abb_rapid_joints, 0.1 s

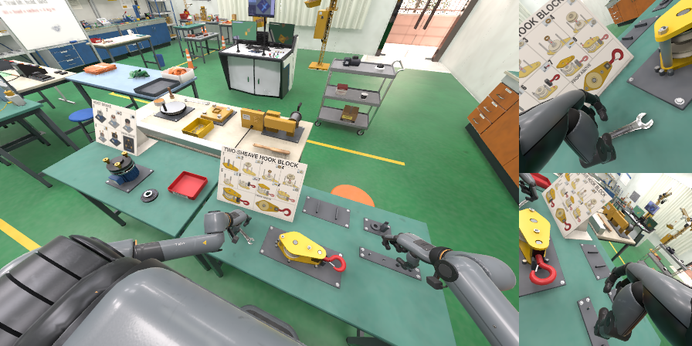R joints -5 55 -16 111 59 -49 -14, 494 -314 944, 0 1 -100, 81 58 1, 14, tips 17 25 108, 26 68 109, 6 43 75, -13 40 67. L joints -7 53 -46 104 2 -33 53, 419 253 816, -3 0 -100, -98 21 3, 11, tips 18 -27 108, 26 -65 108, 6 -43 75, -13 -40 67. Torso joints 822. Base. Camera 123 32 1577, 62 27 -73, 40 -92 0
T_ROB_R: MoveAbsJ [-5.0,55.1,-15.8,111.2,59.0,-49.0,-14.3], vmax, fine, tool0;
T_ROB_R: g_MoveTo 14.5;
T_ROB_R: Set_thumb [17.5,24.6,107.8];
T_ROB_R: Set_index [25.9,67.8,108.6];
T_ROB_R: Set_middle [5.6,43.5,74.8];
T_ROB_R: Set_ring [-13.1,40.0,67.1];
T_ROB_L: MoveAbsJ [-6.8,53.4,-46.0,103.8,1.6,-32.8,53.0], vmax, fine, tool0;
T_ROB_L: g_MoveTo 10.7;
T_ROB_L: Set_thumb [17.5,-27.2,107.6];
T_ROB_L: Set_index [25.7,-65.4,108.4];
T_ROB_L: Set_middle [5.6,-43.4,74.9];
T_ROB_L: Set_ring [-13.1,-39.9,66.6];
Set_torso [822.4];
Set_base [0.0,0.0,0.0];

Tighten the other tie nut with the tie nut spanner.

T_ROB_R: g_MoveTo 14.8;
T_ROB_R: Set_thumb [17.4,24.4,107.8];
T_ROB_R: Set_index [25.8,67.8,108.6];
T_ROB_R: Set_middle [5.6,43.4,74.1];
T_ROB_R: Set_ring [-13.2,39.9,67.1];
T_ROB_L: MoveAbsJ [-6.3,50.3,-46.7,98.6,0.2,-30.0,52.2], vmax, fine, tool0;
T_ROB_L: g_MoveTo 9.7;
T_ROB_L: Set_thumb [17.5,-29.2,106.6];
T_ROB_L: Set_index [25.7,-63.4,107.4];
T_ROB_L: Set_middle [5.6,-43.4,73.9];
T_ROB_L: Set_ring [-13.1,-39.9,65.6];
